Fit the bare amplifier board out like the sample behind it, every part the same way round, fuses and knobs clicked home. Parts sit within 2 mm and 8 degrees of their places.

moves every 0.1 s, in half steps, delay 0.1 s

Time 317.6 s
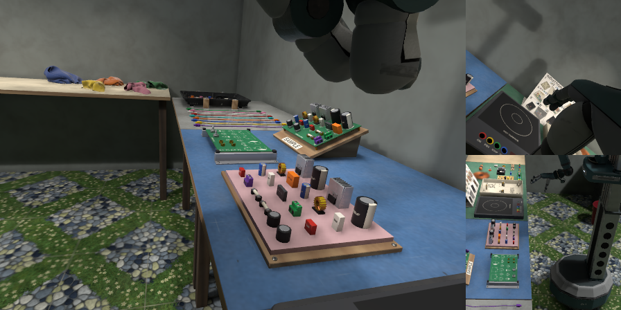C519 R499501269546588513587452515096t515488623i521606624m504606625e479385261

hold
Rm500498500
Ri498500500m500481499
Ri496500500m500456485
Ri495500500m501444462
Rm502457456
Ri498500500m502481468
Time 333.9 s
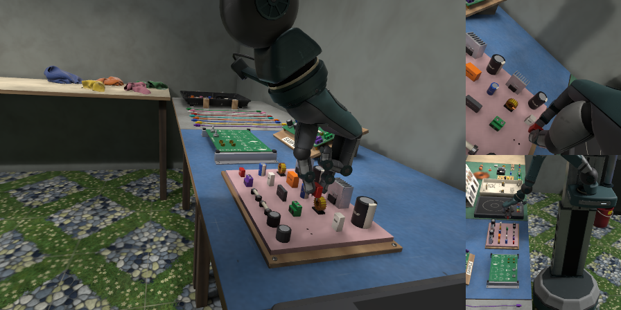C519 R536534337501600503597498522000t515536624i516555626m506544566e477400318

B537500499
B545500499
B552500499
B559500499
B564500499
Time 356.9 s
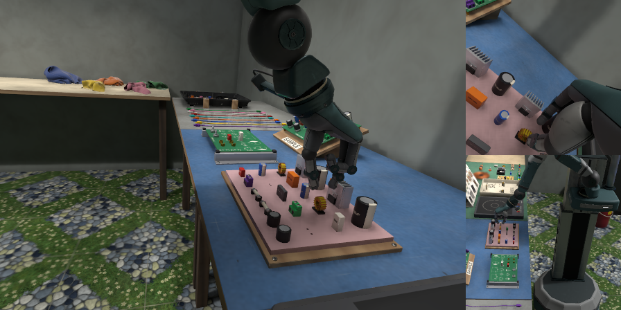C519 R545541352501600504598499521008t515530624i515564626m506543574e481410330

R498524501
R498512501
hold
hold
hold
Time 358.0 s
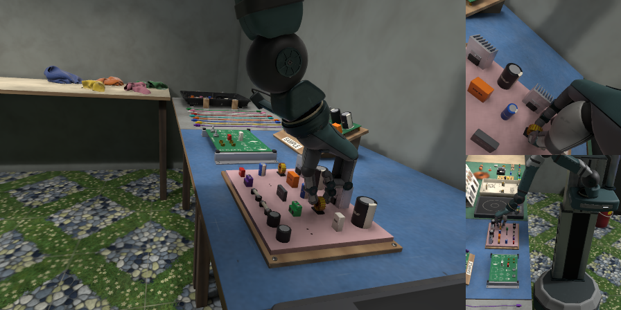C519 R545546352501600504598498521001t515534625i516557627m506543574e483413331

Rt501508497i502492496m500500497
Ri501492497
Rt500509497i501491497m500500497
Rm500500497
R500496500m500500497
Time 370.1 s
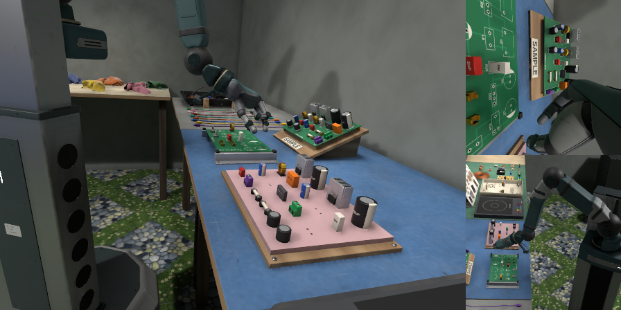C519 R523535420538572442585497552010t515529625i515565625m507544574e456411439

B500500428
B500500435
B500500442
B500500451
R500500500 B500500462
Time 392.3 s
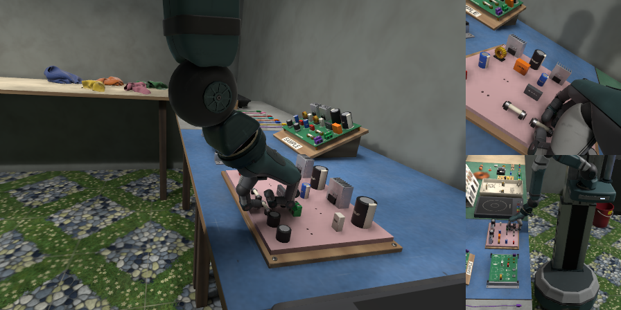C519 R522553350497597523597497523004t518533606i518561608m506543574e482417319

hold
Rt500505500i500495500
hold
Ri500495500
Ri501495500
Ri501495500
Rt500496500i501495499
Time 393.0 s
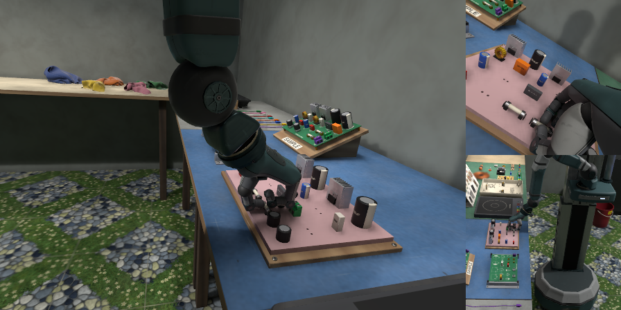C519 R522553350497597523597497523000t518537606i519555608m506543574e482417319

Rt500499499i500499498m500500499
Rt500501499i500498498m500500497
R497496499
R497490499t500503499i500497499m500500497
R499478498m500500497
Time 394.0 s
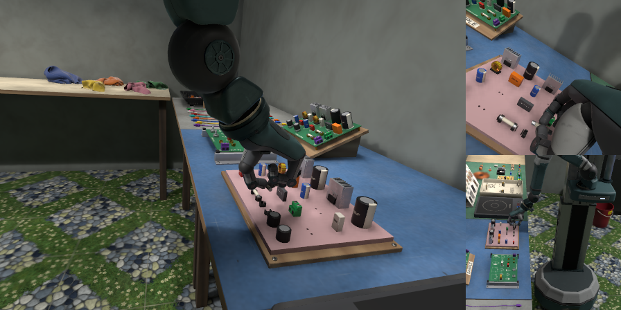C519 R522542350497597523597497523000t517537606i519553608m506543568e477407316

R509474516497502509500
R509490514496500508500
R505498509499500504500
R501500504
hold
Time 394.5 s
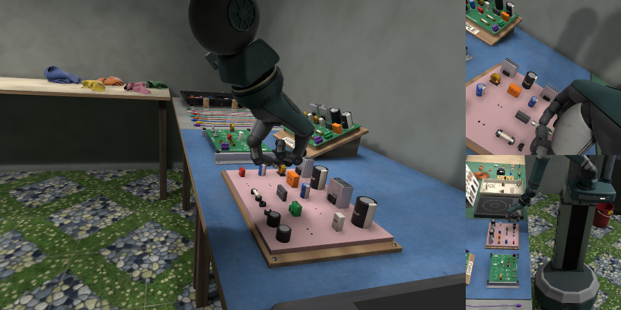C519 R523535352491597522597504522000t517537606i519553608m506543567e473401315

hold
B503500500
B511500500
B522500501
B534500503
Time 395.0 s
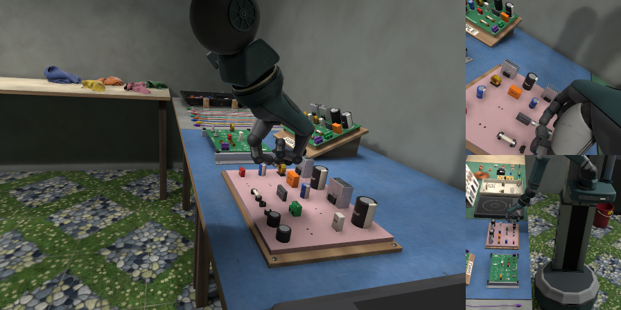C519 R523535356491597522598504521000t517537606i519553608m506543567e472402319

B544500504
B553501504
B560501504
B565501502
B567501500
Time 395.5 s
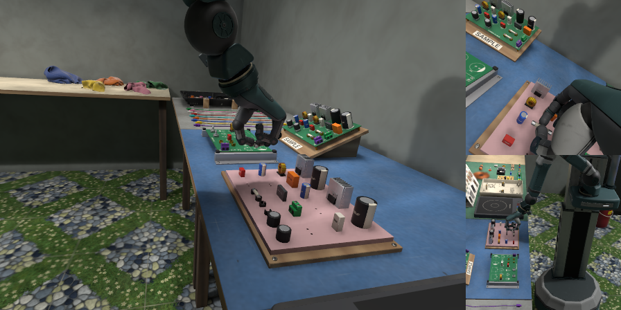C519 R516535385491597522598504522000t517537606i519553608m506543567e466402347

B567501500
B565501499
B562500499
B555500499
B547500499
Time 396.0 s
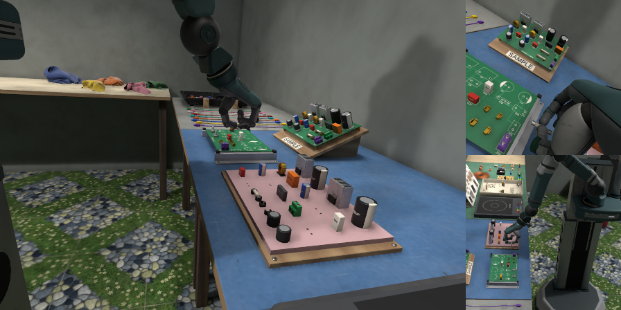C519 R509535414491597522598504522000t517537606i519553608m506543567e459402374

B537500500
B526500500
B514500500
hold
hold
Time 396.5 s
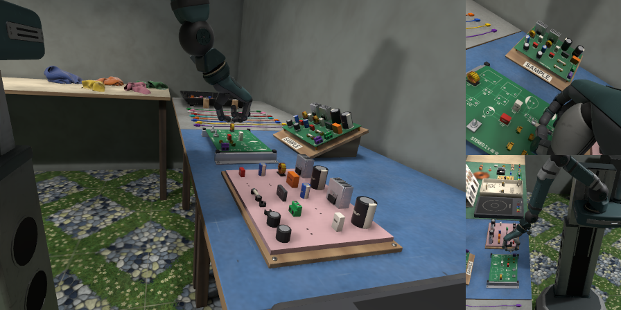C519 R505535429491597522598504522000t517537606i519553608m506543567e455402391

hold
R501500502
hold
hold
hold
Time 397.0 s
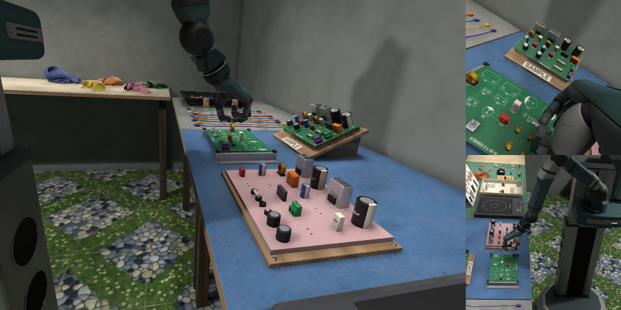C519 R506535429491597522598504522000t517537606i519553608m506543567e455402391

hold
R502500508503502501500
R506502513
R507518516503504503500
R505538515503504503500
R503548510
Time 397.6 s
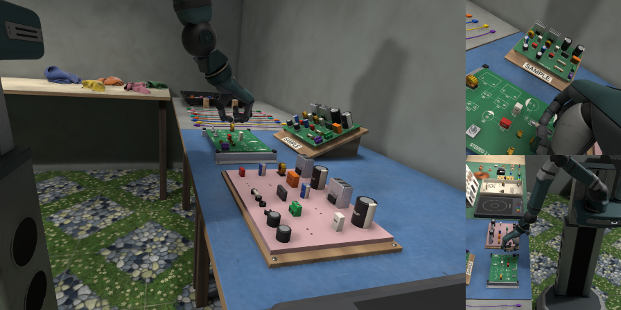C519 R507538431490597524598505520000t517537606i519553608m506543567e458405393

R501550504
R500538500
R500524500
R502512499
R499508498
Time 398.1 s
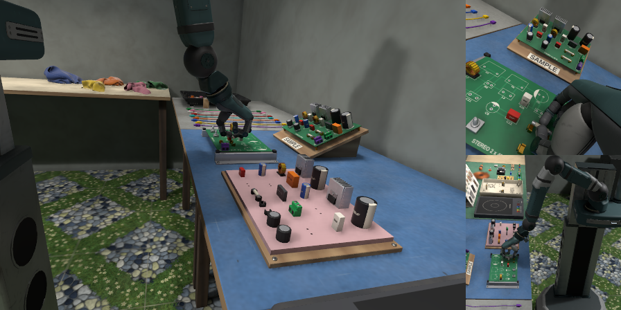C519 R507547432490596525598505519000t517537606i519553608m506543567e461412396

hold
hold
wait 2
R502502499
hold
R500502500t501502499i500499500m500500501
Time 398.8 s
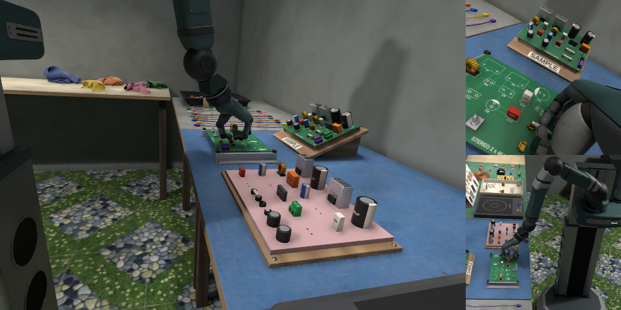C519 R507548432490596524598505519000t517537606i519553608m506543567e462413396

R500504500
hold
R500502500
hold
hold
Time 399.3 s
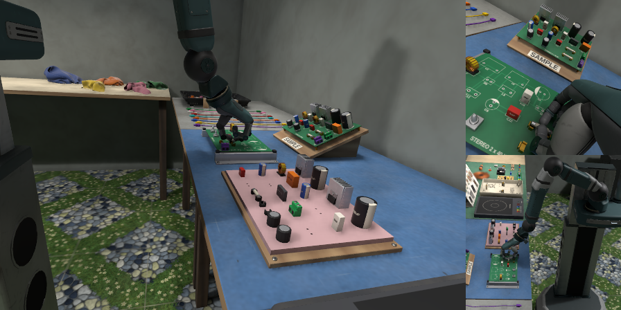C519 R508549432490596524598505519000t518537606i519554608m506543568e462414396

R499504498t501504498i501496498m500501499
R499506498t501506497i501494497m500501498
R500508500m500500497
R498508501t500508496i501493496m500500497
R498510501t501509495i502492495m500500497
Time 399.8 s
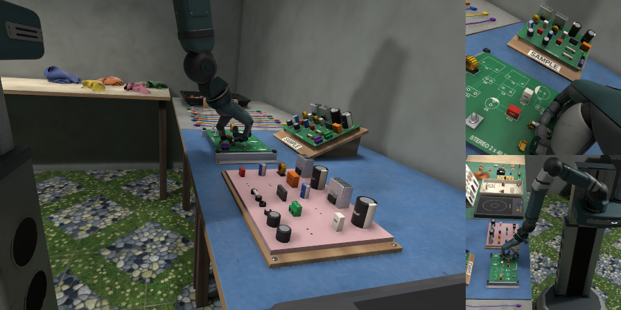C519 R508550432490596525598505519000t518537606i519553608m506544566e462414396

R498512501t501510495i502491495m500501498
R500512500t501511494i502490494
R500512500t501512494i500488493m500501499
R500514500
R499514498
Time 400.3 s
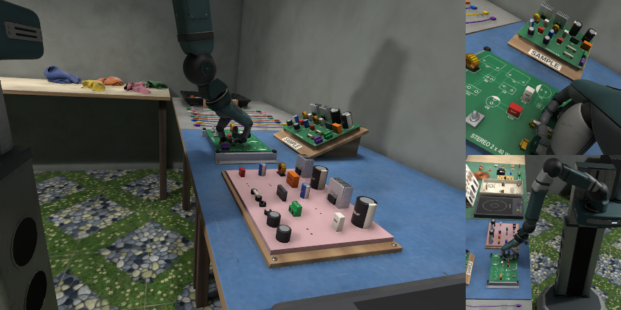C519 R507551432490596525598505519000t518538605i520552607m506545563e463416397

R499514498i501490495
hold
hold
hold
R498500501
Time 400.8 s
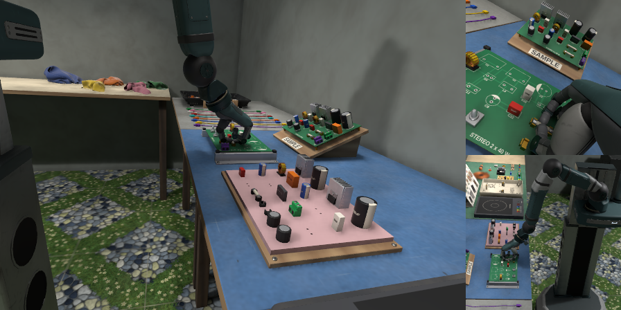C519 R507551432491596525598505519000t518538605i520552607m506545563e463416397

R498494501t501509496i500492496
R498494501t500503498i500497498
Rt500498499i500501499
Rt500496499i499503498
Rt500495502i500503499
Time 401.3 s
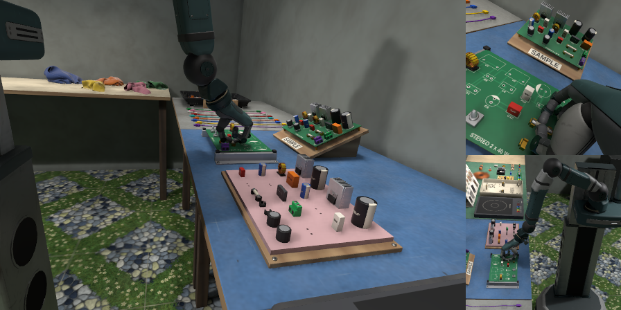C519 R507550432490596524598505519000t518538605i521554608m506545563e463415396

Rt500498501
Ri499504500m500499503
Ri499504501m500498507
R500498500t499499500i498503501m500498507
R500490500m500499507
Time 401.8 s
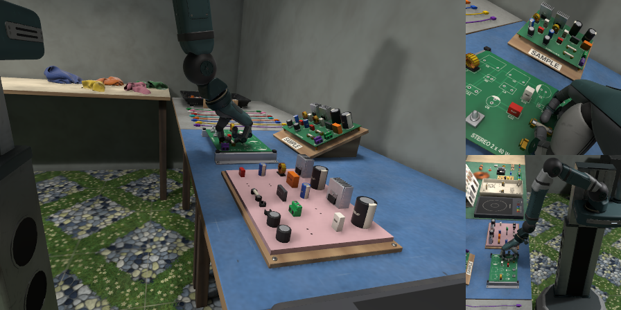C519 R507550432490596524598505519002t518535606i520559607m506544567e462415396

R500480500i499502500m500500505
R500466500
R499450498
R498440486500498494500
R496442474500496487500m500500501
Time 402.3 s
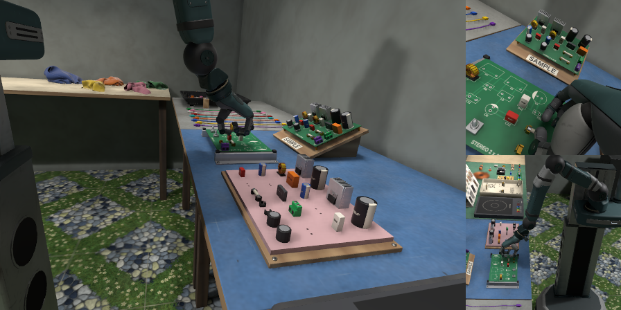C519 R507541432491596525598505519004t517533606i518561608m506543573e458406393

R495464466501496485500
R495486464501498483500
R495498470500498487500
R496500480499498492500
hold
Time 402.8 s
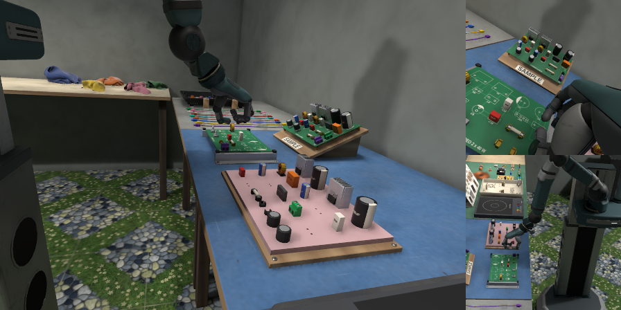C519 R507535424502597525597492522004t517533606i518562608m506543574e457402389

R499502496499500498500
hold
hold
B499500500
B493500501
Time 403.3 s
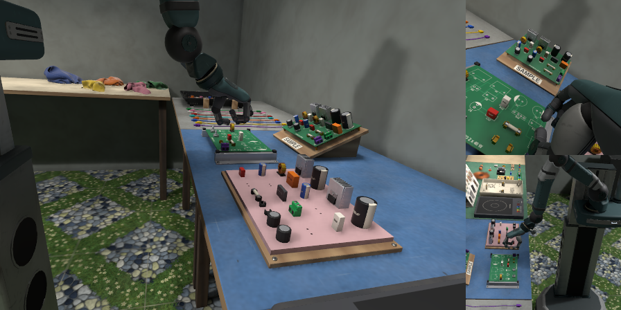C519 R506535423504597525597491522004t517533606i518562608m506543574e457403389

B482500501
B469500502
B457500502
B447500503
B440500503
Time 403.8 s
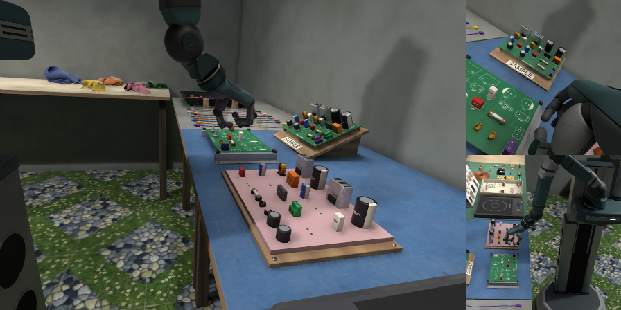C519 R509535412504597524597491523004t517533606i518562608m506543574e460403378

B435500504
B435500504
B437500504
B443500503
R501500502 B451500503
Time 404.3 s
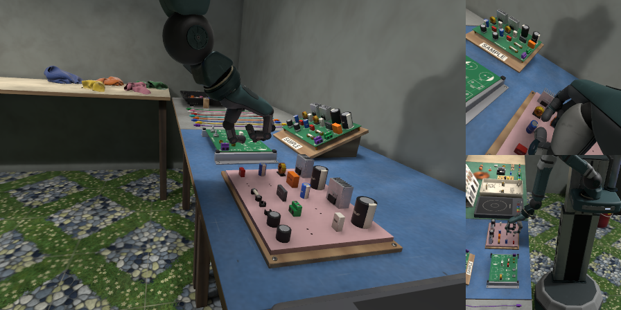C519 R515535381503597525597491524004t517533606i518562608m506543574e467403346

B460500503
B472500502
B485500501
hold
hold
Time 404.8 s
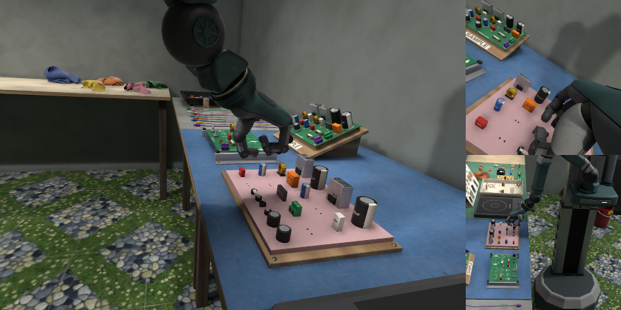C519 R519535363503597525596491525004t517533606i518562608m506543574e471403329

hold
hold
hold
hold
hold
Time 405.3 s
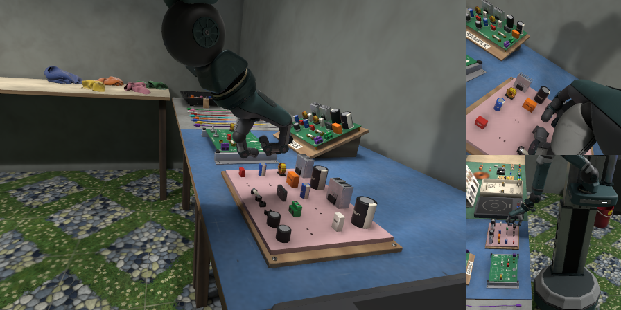C519 R519535364503597525596491525004t517533606i518562608m506543574e471403329

R499506498
R498512494
R497524490500502500500
R498534488
R498546488500502500500
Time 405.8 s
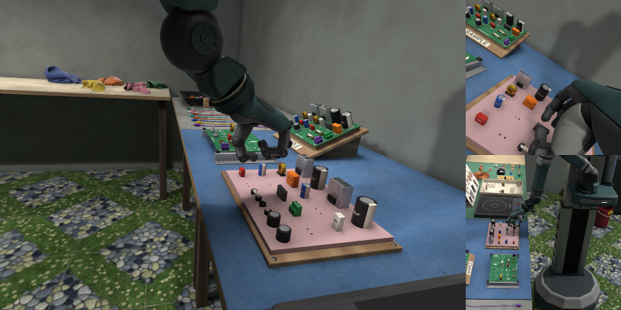C519 R519539362503597525597491524004t517533606i518562608m506543574e474406330

R498554492500502500500
R498554494
R499544498
R500530500
R500518500
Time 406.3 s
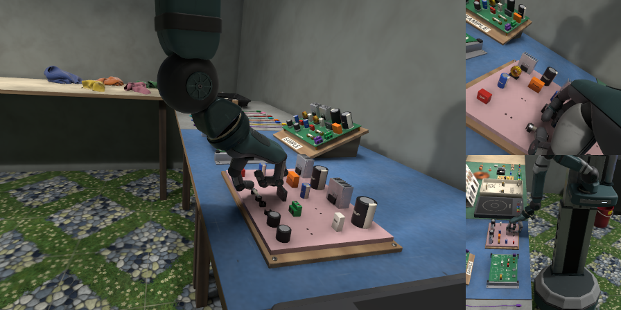C519 R519550361503597525597491523004t517533606i518562608m506543574e479416332

R500508500
hold
hold
Rt500504500i500495500
hold
Ri500495500
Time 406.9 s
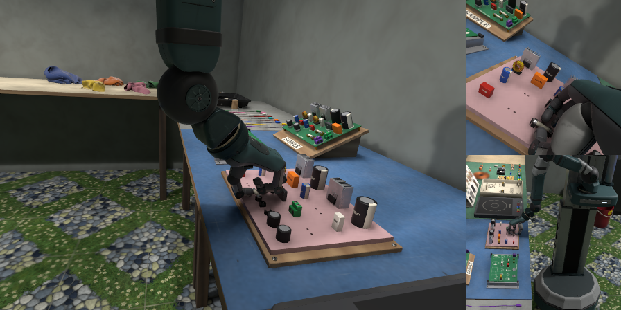C519 R519553361503597525597491523001t517535606i518559608m506543574e480418333

Ri500495500
Ri500495500
Rt500501501i500495500
Rt500502501i500500499
Rt500499500i500498499
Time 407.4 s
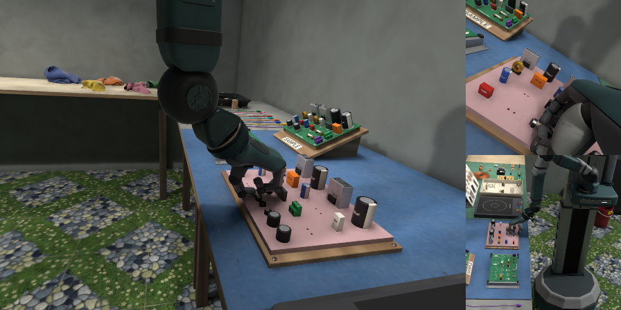C519 R519553361504597525597491523000t517538607i519554609m507543574e480418332

Rt501501498i501496498m500500499
Rt501502498i501495498m500500497
Ri501495498
R497492499t500502499m500500497
R497482499m500500497
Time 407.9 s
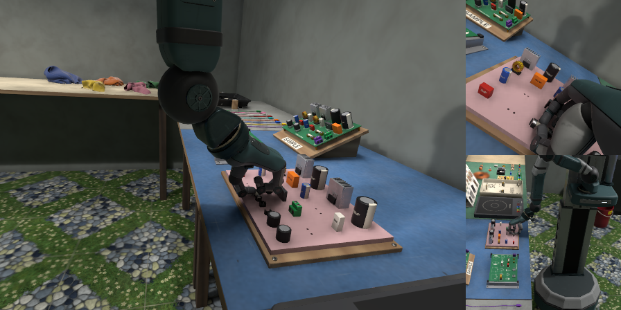C519 R519553361503597525597491523000t518538606i519554608m507543572e480418332

R497466499m500500497
R500450500m500500497
R503434501501500497500t500502499i500497498m500500497
R500428500501500496500i500498498m500501498
R497448499501498491500
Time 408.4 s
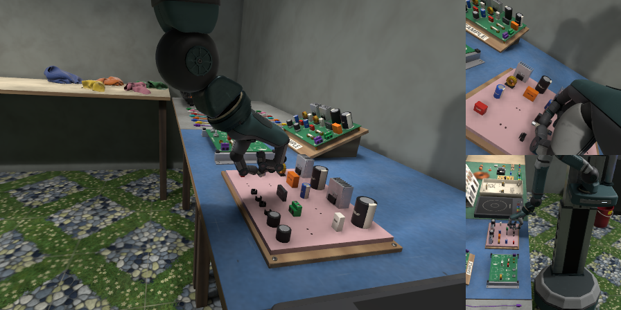C519 R519540361505597525597489523000t518537606i519553608m507543567e476409330

R498474501504496486500m500500501
R499492503505496488500
R498498501501498491500
hold
hold
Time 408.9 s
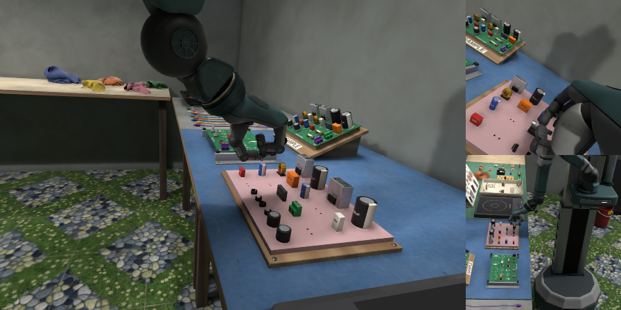C519 R519535361513595527595480525000t518537606i519553608m507544568e473404329

hold
B503500500
B511500500
R501502502500500500500 B522500499
R499502504 B534500498
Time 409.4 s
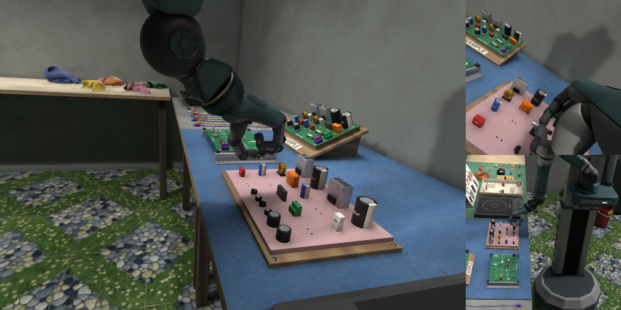C519 R518535363513595528595480525000t518537606i519553608m507544568e473404330

B545500498
B554500497
B560500497
B565500497
B567500497
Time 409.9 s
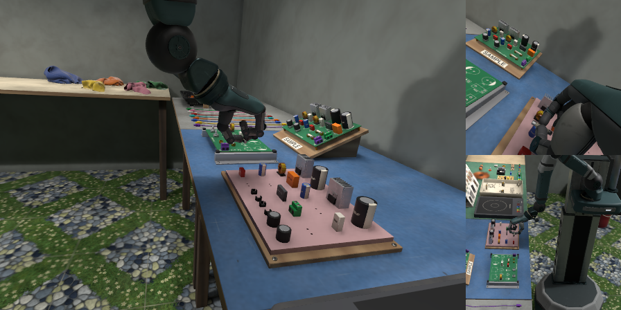C519 R512535389513595527595480524000t518537606i519553608m507544568e467405354

B567500496
B565500497
B561500497
B554500497
B545500498
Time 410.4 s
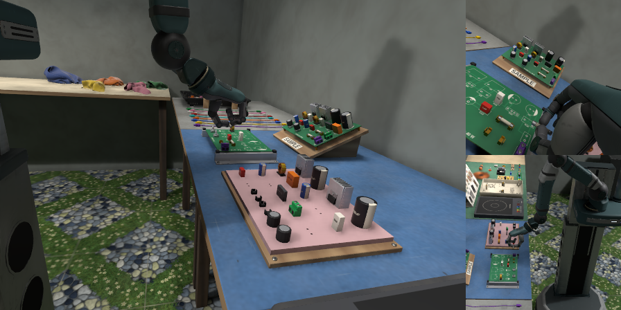C519 R504535423513595527595480523000t518537606i519553608m507544568e458405392

B535500499
B524500499
B512500499
hold
hold
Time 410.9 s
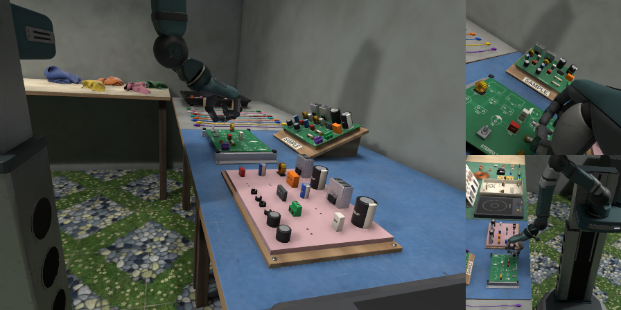C519 R502535433513595527595480523000t518537606i519553608m507544568e456405402

hold
hold
hold
hold
R496500493502502499500
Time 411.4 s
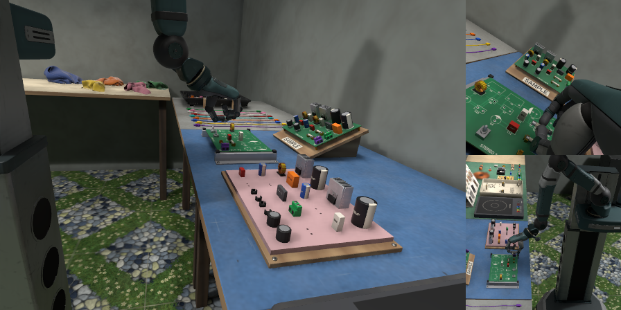C519 R502535433513595527595480523000t518537606i519553608m507544568e456405402

R492504488503504501500
R489520487503504501500
R491536486503504501500
R495548491
R499548496
